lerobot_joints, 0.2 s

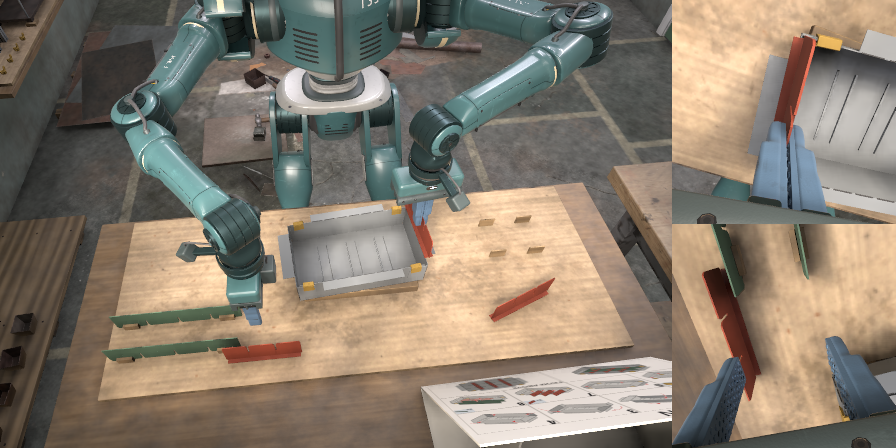R joints 84 26 -80 64 -99 94 -54, 589 -187 123, 0 -1 -100, -100 0 0, 60. L joints 105 32 -106 100 -79 80 -108, 461 119 150, 1 1 -100, 12 -99 -1, 0. Torso joints 365. Base. Camera 979 -67 833, -60 3 -80, 9 100 -2
{"right_j1.pos": 84.0, "right_j2.pos": 26.1, "right_j3.pos": -80.2, "right_j4.pos": 63.5, "right_j5.pos": -98.6, "right_j6.pos": 94.1, "right_j7.pos": -53.5, "right_grip.pos": 54, "left_j1.pos": 105.2, "left_j2.pos": 31.9, "left_j3.pos": -106.3, "left_j4.pos": 99.5, "left_j5.pos": -79.2, "left_j6.pos": 80.4, "left_j7.pos": -108.3, "left_grip.pos": 0, "t1.pos": 364.8, "forward.pos": 0.0, "left.pos": 0.0, "turn_left.pos": 0.0}

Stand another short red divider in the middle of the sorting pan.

{"right_j1.pos": 84.0, "right_j2.pos": 26.1, "right_j3.pos": -80.2, "right_j4.pos": 63.5, "right_j5.pos": -98.6, "right_j6.pos": 94.1, "right_j7.pos": -53.5, "right_grip.pos": 54, "left_j1.pos": 103.3, "left_j2.pos": 25.1, "left_j3.pos": -105.2, "left_j4.pos": 96.1, "left_j5.pos": -79.3, "left_j6.pos": 79.5, "left_j7.pos": -105.7, "left_grip.pos": 0, "t1.pos": 364.8, "forward.pos": -0.1, "left.pos": 0.0, "turn_left.pos": 0.0}
